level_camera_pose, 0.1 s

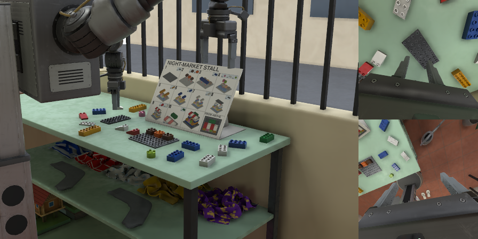R 114 197 1314, 0 100 0, 58 0 -81, 110. L -284 488 1932, 0 100 0, 6 0 100, 44. Base. Camera 560, 0 27 96, 100 0 0
R528549579500600500558500419110 L429622733500600500506500600044 B500500500

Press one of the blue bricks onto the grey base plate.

L420622744500600500495500600044
